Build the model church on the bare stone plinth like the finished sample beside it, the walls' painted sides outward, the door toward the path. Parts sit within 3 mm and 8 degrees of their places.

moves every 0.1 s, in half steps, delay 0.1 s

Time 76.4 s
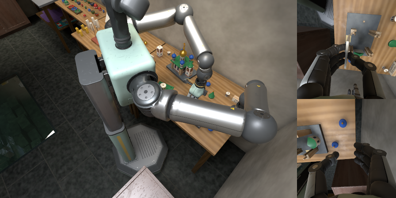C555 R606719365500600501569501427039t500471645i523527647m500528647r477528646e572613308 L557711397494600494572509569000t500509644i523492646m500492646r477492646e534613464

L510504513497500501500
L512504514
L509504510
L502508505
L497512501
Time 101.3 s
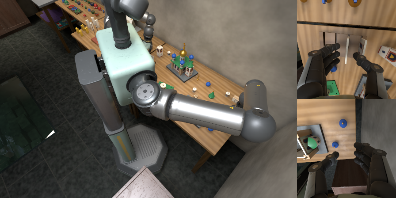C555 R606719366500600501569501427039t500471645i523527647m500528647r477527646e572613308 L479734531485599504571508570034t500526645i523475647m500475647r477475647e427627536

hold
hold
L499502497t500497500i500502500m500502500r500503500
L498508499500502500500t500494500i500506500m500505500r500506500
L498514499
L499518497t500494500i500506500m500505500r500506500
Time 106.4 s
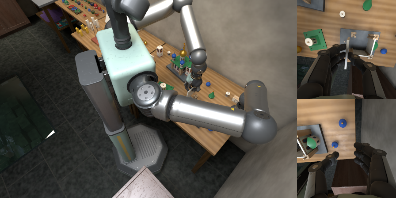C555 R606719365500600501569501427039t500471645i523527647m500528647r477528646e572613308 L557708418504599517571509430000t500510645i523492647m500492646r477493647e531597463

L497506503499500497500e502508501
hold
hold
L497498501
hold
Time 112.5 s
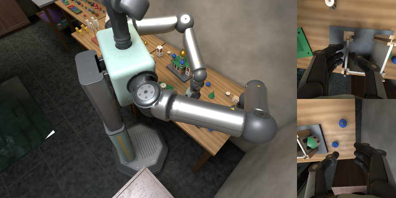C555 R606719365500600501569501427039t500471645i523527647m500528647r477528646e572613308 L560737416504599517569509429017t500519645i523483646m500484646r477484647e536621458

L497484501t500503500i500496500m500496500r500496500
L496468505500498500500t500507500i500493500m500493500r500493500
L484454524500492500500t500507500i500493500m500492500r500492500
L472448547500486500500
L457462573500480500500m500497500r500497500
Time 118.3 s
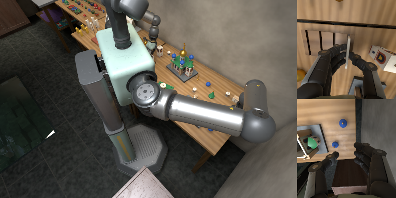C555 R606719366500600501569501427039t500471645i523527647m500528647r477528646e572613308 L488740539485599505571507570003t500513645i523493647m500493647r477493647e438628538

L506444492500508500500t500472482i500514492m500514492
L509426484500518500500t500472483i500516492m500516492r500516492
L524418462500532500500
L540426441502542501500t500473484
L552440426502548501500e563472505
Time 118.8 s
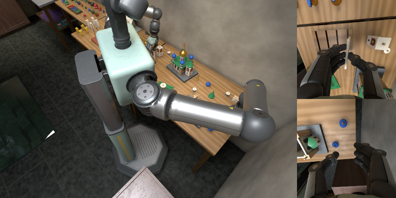C555 R605719366500600501569501427039t500471645i523527647m500528647r477528646e572613308 L492723533487599508583507556000t500510643i523493646m500493646r477493646e435626538

L558456418499552502500e583462504
L559466414499556502500e596456499
L561474411500562500500e606454490
L559480410500564500500e606452484
L560484408499566502500e612452475
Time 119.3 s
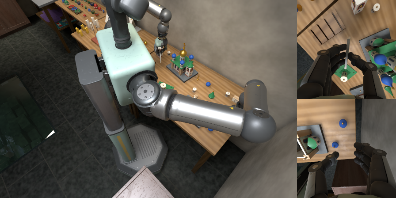C555 R606719366500600501569501427039t500471645i523527647m500528647r477528646e572613308 L508714514491599514599507512000t500510643i523493646m500493646r477493646e457616538

L562486409499570502500e612462466
L564488410498572499500e601472460
L560490412498570499500e591480458
L560488412500572500500e589482453
L562488413498574499500e583488446
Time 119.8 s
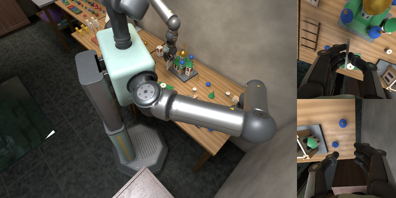C555 R606719365500600501569501427039t500471645i523527647m500528647r477527646e572613308 L527710487502599517582508443000t500510643i523493646m500493646r477493646e485606528

L560488412498572499500e572488448
L560488412498572499500e565488447
L562488413500572500500
L561490415500570500500
L561488415498570499500
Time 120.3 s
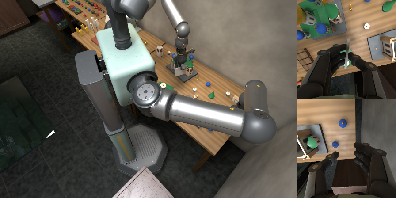C555 R606719365500600501569501427039t500471645i523527647m500528647r477528646e572613308 L545707463511599512527509404000t500510643i523493646m500493646r477493646e506602513

L559488414498568499500
L559488414501566498500
L561490415501560498500e543490433
L561490415498558499500
L562490413498556499500
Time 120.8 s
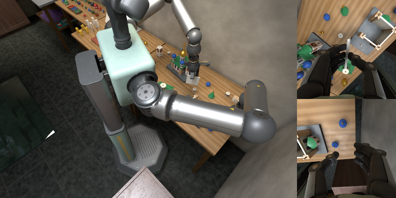C555 R606719365500600501569501427039t500471645i523527647m500528647r477528646e572613307 L563705440516599504467509406000t500510643i523493646m500493646r477493646e519600496

L561494417500550500500
L554506427500542500500
L546520437499534497500
L527526461499524497500
L511526483498514499500
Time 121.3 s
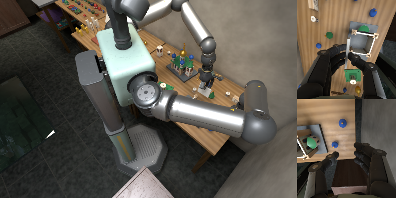C555 R606719365500600501569501427039t500471645i523527647m500528647r477528646e572613308 L579707419516599497432509427000t500510643i523493646m500493646r477493646e529602478

L501518498
L497512503
L497504503501500498500
hold
hold
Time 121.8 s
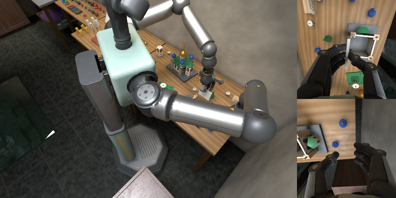C555 R606719365500600501569501427039t500471645i523527647m500528647r477528646e572613308 L580711418516599496430509430000t500510643i523493646m500493646r477493646e530605475

hold
hold
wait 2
L495498502t500474485i500517492r500517492
L494498504
hold
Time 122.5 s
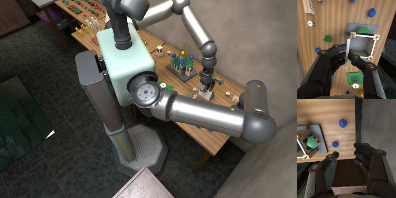C555 R606719365500600501569501427039t500471645i523527647m500528647r477528646e572613308 L579711418516599496430509430000t500510643i523493646m500493646r477493646e530605475

hold
hold
L491500496
L484504491501500498500
L483504489
L487504490501500498500
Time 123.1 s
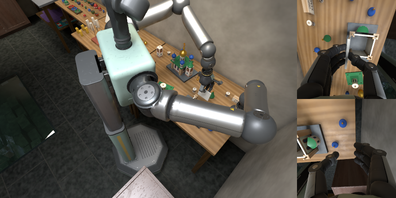C555 R606719365500600501569501427039t500471645i523527647m500528647r477528646e572613308 L578711418517599497430509430000t500511644i523493646m500493646r477493646e530605475

L491508496501500498500
L496514500
L497516501
L497514501
L497510501
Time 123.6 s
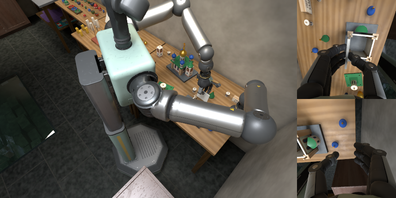C555 R606719365500600501569501427039t500471645i523527647m500528647r477528646e572613308 L577714416518598497430511430000t500511644i523493646m500493646r477493646e531607474

L496506500
L496502500
hold
hold
L497498501501500498500
hold
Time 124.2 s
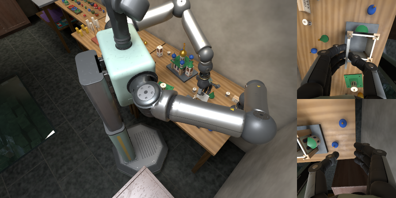C555 R606719365500600501569501427039t500471645i523527647m500528647r477528646e572613308 L576717416518598497430511430000t500511644i523493646m500493646r477493646e531609474

L497504501503500499500
L497510501
L497510501
L497508501
L497504501
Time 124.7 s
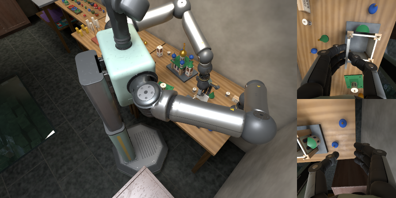C555 R606719365500600501569501427039t500471645i523527647m500528647r477528646e572613308 L576718416518598499430512430000t500511644i523493646m500493646r477493646e532609473

hold
hold
L497502501
L497508501
L497518501
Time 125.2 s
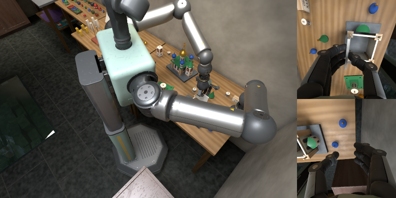C555 R606719365500600501569501427039t500471645i523527647m500528647r477528646e572613308 L577720416518598499430512430000t500511644i523493646m500493646r477493646e532610473

L497524501
L497536501i500518491
L497548501
L497550501499500497500
L496546500
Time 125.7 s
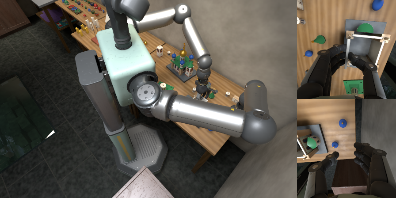C555 R606719365500600501569501427039t500471645i523527647m500528647r477528646e572613308 L577728416518598499430512430000t500511644i523494646m500493646r477493646e533616471

L497534503
L497522501
L497514501
L497506501
L497502501
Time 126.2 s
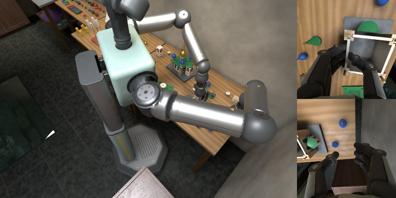C555 R606719365500600501569501427039t500471645i523527647m500528647r477528646e572613308 L577737416519598498430513430000t500511644i523494646m500493646r477493646e534622470

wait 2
L497498501t500486494i500509496m500508497r500509496
Lt500499500i500501500m500501500r500501500
Lt500501500i500499500m500499500r500499500
hold
Lt500500499i500499499m500499499r500499499
Lt500501499
Lt500505500i500495500m500495500r500495500
Lt500508500i500491500m500491500r500491500
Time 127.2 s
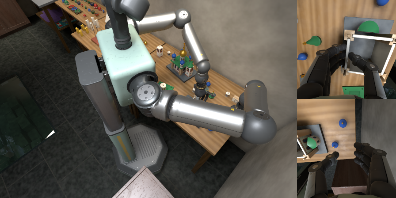C555 R606719365500600501569501427039t500471645i523527647m500528647r477528646e572613308 L577737416519598498430512430005t500513644i523491646m500491646r477491646e534622470

Lt500508501m500492501r500492501
Lt500504500i500495500m500495500r500495500
L497494501t500502500i500497500m500497500r500497500
L497482501t500504501i500495501m500495500r500495500
L496466505500498500500t500508500i500492500m500492500r500492500
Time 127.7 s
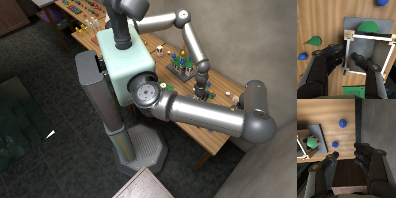C555 R606719365500600501569501427039t500471645i523527647m500528647r477527646e572613308 L577737416519598498430512430020t500520644i523483646m500483646r477483646e534622470

L483446519501486503500t500511500i500489500m500489500r500489500
L469434539501474503500t500512500i500488500m500488500r500488500
L450442562503464503500t500513500i500488500m500488500r500488500
L437458578502458505500t500513500i500488500m500488500r500488500
L433472589501452507500t500512500i500488500m500489500r500489500
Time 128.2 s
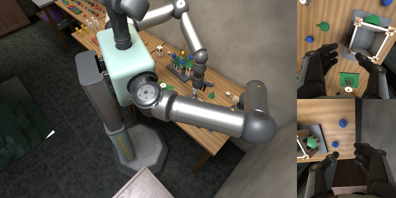C555 R606719365500600501569501427039t500471645i523527647m500528647r477527646e572613308 L569723426517599503446512417049t500534645i523468647m500468647r477468647e531613479

L431480593501448509500t500508500m500492500r500492500
L429486592501444509500i500495500e463488569
L432486591501442509500
L434486592498440510500
L436488592498438510500
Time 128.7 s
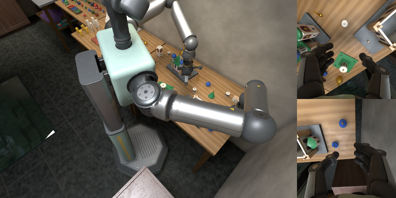C555 R606719365500600501569501427039t500471645i523527647m500528647r477528646e572613308 L550718451506599509494509401067t500543645i523458647m500459647r477459647e520609499

L438488598498434510500
L441488599496432509500
L443488600494434508500
L445488601493432506500e398502573
L446488603493430506500e390502567
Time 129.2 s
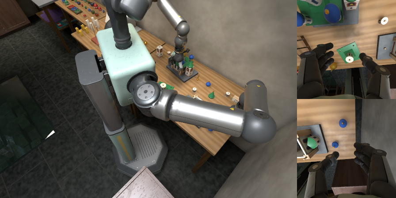C555 R606719365500600501569501427039t500471645i523527647m500528647r477528646e572613307 L535715474495600505547507412067t500544645i523458647m500459647r477459647e499610521

L450486605491430505500
L454486606491432505500
L460488607492434503500
L466488607491434501500
L468488608491436501500
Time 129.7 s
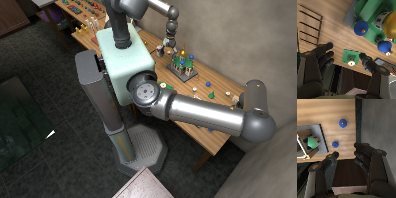C555 R606719366500600501569501427039t500471645i523527647m500528647r477528646e572613308 L521712505492599490593504464067t500544645i523458647m500459647r477459647e466613536

L469488611492438499500
L473492608494440500500
L474496610494442498500e446510499
L474504610494444498500
L475516607495450496500
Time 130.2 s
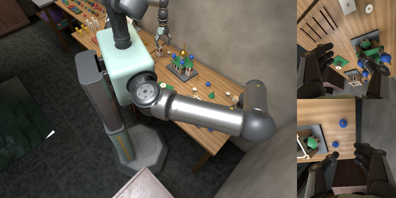C555 R606719366500600501569501427039t500471645i523527647m500528647r477528646e572613308 L514711536503598480598501520067t500544645i523458647m500459647r477459647e443618538

L475530602495452496500
L478548584497458497500
L483560562497466497500
L491554533499478497500
L496538509501486498500
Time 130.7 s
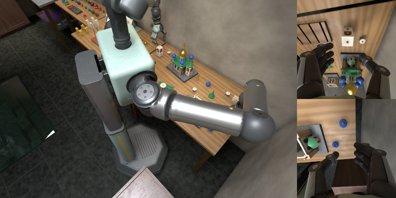C555 R606719366500600501569501427039t500471645i523527647m500528647r477528646e572613308 L508721557513597478584501554067t500544645i523458647m500459647r477459647e439623538

L499522497
L497512497
L499504497
hold
hold
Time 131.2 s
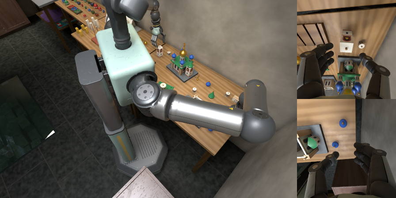C555 R606719366500600501569501427039t500471645i523527647m500528647r477528646e572613308 L508728559515597479581500559067t500544645i523458647m500459647r477459647e439625538

hold
hold
L500496496
L500496494
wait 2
L500504496t500499500i500501500m500501500r500501500
L498514495t500495500i500505500m500505500r500505500
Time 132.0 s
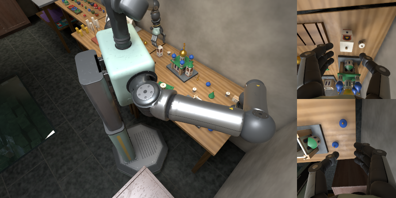C555 R606719366500600501569501427039t500471645i523527647m500528647r477528646e572613308 L508727558515597479581500559067t500544645i523458647m500459647r477459647e439625538

L497526497t500492500i500508500m500508500r500508500
L499534497t500489500i500511500m500511500r500511500
L499534497t500488500i500512500m500512500r500512500
L499526497t500495500i500502500m500502500r500502500
L499516497t500492498i500504499m500504499r500504499
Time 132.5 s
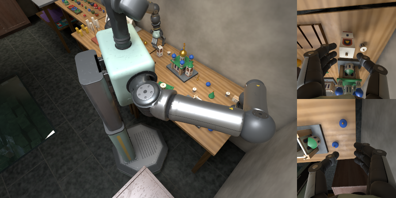C555 R606719366500600501569501427039t500471645i523527647m500528647r477528646e572613308 L508735558515597479581500559048t500534645i523468647m500469647r477468647e442627539

L499510497t500499500i500501500m500501500r500501500e507512499
L499506497t500496500i500505500m500505500r500505500
L496504498t500499500i500501500m500501500r500501500
Lt500486497i500507499m500507499r500507499
L499498497t500476492i500512497m500512497r500512497
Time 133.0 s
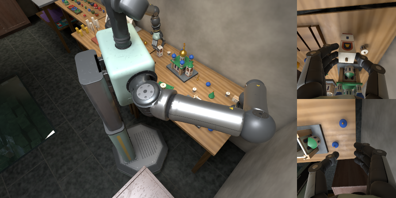C555 R606719366500600501569501427039t500471645i523527647m500528647r477528646e572613308 L508738558515597479581500559039t500529644i523473646m500473646r477473646e443628539

hold
L499498497t500480493i500512497m500513497r500511497
L499496497t500485496i500510498m500511498r500509498
L499482497t500487496i500509498m500510498r500507498
L500464494t500493499i500505499m500506499r500504499
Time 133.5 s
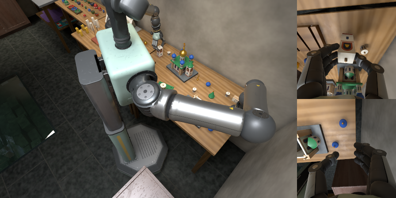C555 R606719366500600501569501427039t500471645i523527647m500528647r477528646e572613308 L508738558515597479581500559035t500526644i523474646m500473646r477475646e443628539

L501446472t500493498i500504499r500503499
L502438444500498500500m500505499
L502446416t500492498
L504462396500498500500
L506478386500498500500t500491498
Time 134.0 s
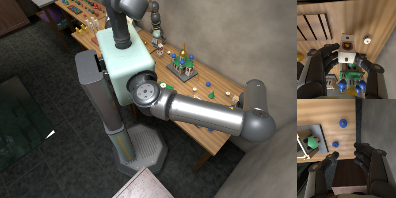C555 R606719366500600501569501427039t500471645i523527647m500528647r477528646e572613308 L509726547516597480580500560036t500527645i523474646m500474646r477475646e434626537

L507488384500496500500
L508494382
L512494384498498499500
L515494385498496499500
Re501500503 L520494385e555492508
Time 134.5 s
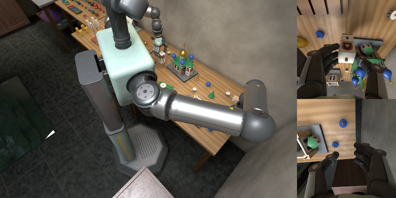C555 R606719366500600501569501427039t500471645i523527647m500528647r477528646e572613308 L512723520516597481579499562036t500527645i523474646m500474646r477475646e432627537

L524494384499498502500
L530494387500496500500
L531496389498496499500
L532494392498496499500t500492498r500503500
L538492392e624494484
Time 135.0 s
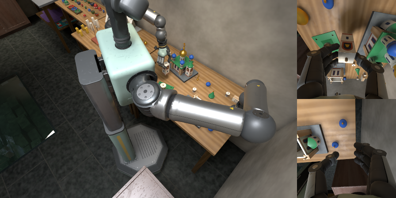C555 R606719366500600501569501427039t500471645i523527647m500528647r477528646e572613308 L519722489517597481576499565036t500527645i523474646m500474646r477475646e451626539

L542494390500496500500e636496474
L546494396e633500462
L546494394498496499500e628500452
L551494398e622496440
L552496400500498500500t500493498
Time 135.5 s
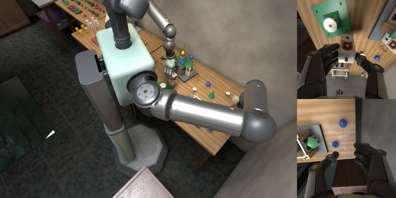C555 R606719366500600501569501427039t500471645i523527647m500528647r477528646e572613308 L532721457517597482574500567036t500527645i523474646m500474646r477475647e486625531

L554496401500498500500i500503499
L554500401498496499500
L549510412m500504499
L545520423
L527528451e540516452
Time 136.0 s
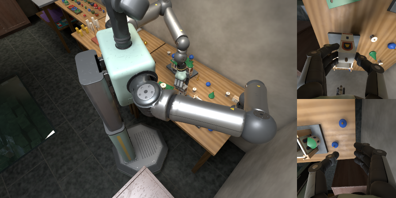C555 R606719365500600501569501427039t500471645i523527647m500528647r477527646e572613308 L548722431518597482572500569036t500527645i523474646m500474646r477475647e514627510

L511528479e518516473
L501520498
L497512503
hold
hold
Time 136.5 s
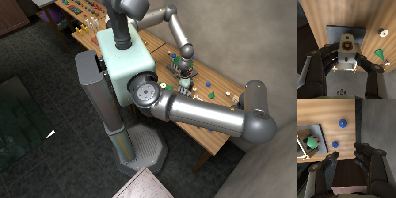C555 R606719365500600501569501427039t500471645i523527647m500528647r477528646e572613307 L552729424518597482572500569036t500527645i523474646m500473646r477475647e519631503

hold
hold
hold
L498500506
hold
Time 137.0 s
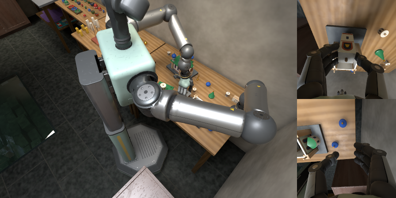C555 R606719365500600501569501427039t500471645i523527647m500528647r477528646e572613307 L552729424518597482572500569036t500527645i523474646m500473646r477475647e519631503

L497498503500498500500
hold
hold
L496502498500498500500
L497506497499496497500
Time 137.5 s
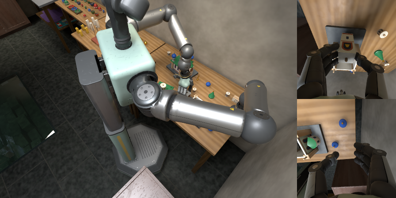C555 R606719365500600501569501427039t500471645i523527647m500528647r477527646e572613307 L552729425518597482572500570036t500527645i523474646m500473646r477475647e519632503

L496510498
L496510500
L497510501
L497512501
L497510501
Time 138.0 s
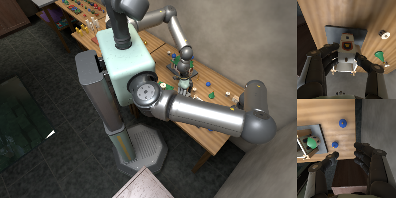C555 R606719365500600501569501427039t500471645i523527647m500528647r477528646e572613307 L552731424519596482570499571036t500527645i523474646m500473646r477475647e519634503

L497506501
L497502501
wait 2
Lt500496499i500502500m500503499r500502499
L497498501t500501500i500501500m500501500r500501500
Li500499500m500499500r500499500
Li500499500
